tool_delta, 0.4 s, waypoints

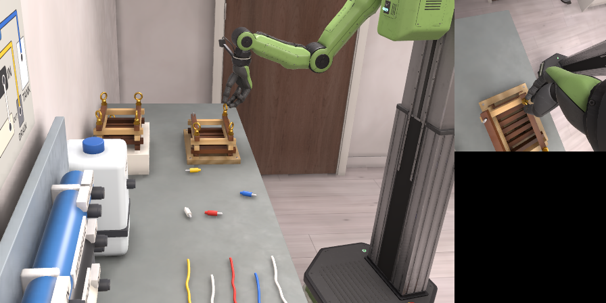R 31 648 1746, -48 79 -39, 59 62 53, 12, tips 13 32 125, 20 58 126, 4 60 127, -10 40 66. Base. Camera 784, 2 43 90, 100 -5 0

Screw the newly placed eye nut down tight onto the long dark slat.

R508495503495446427512t502495500i503509500m501507500r500500500 B500500500
